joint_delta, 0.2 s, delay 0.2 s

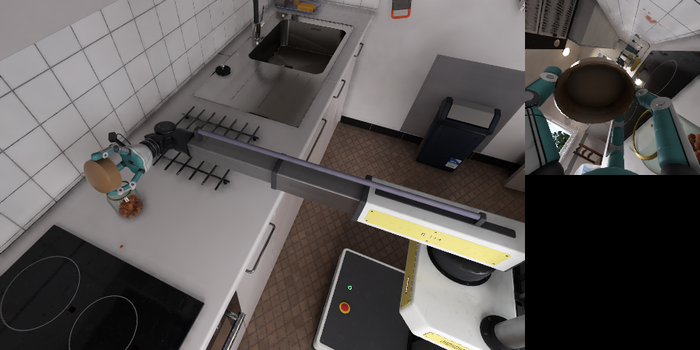R joints -2 218 259 100 -88 89, 966 270 1055, 0 98 18, 1 18 -98, 78, tips 0 -82 142, 18 23 149, -18 23 149. Torso joints 531. Camera 403 500 1641, 27 -56 -78, -91 -42 -1

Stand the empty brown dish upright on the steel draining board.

R496500500550503499484t500509503i498492499m502492499
